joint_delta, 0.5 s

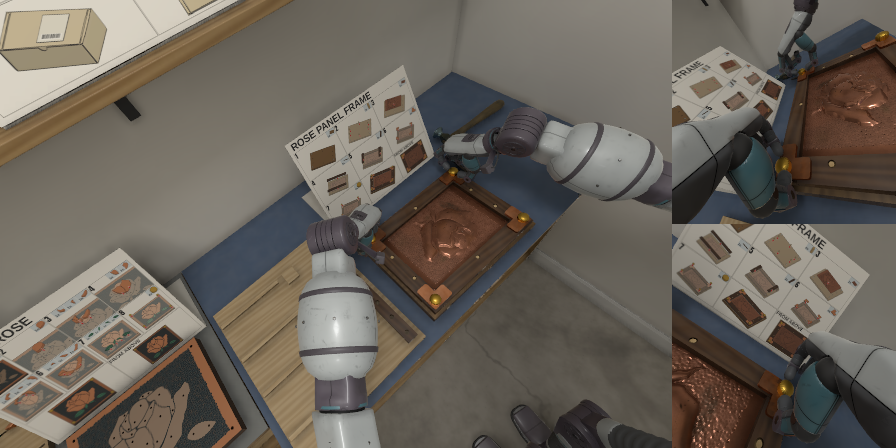R joints 37 29 -32 93 23 -64 23, 752 -192 845, 5 0 -100, 99 15 5, 14, tips 23 34 133, 27 82 134, 9 55 81. L joints 41 32 -36 88 60 -61 -27, 714 136 847, 3 -4 -100, -59 80 -5, 14, tips 24 -34 134, 26 -83 136, 8 -54 93. Torso joints 556. Base. Camera 341 328 1607, 52 -16 -84, -52 -84 -16

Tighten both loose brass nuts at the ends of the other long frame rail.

R500501503499507502499494t502505500i500496501m500499513 L500500500499500501499494t500495500i501505500m500500500 B500500500
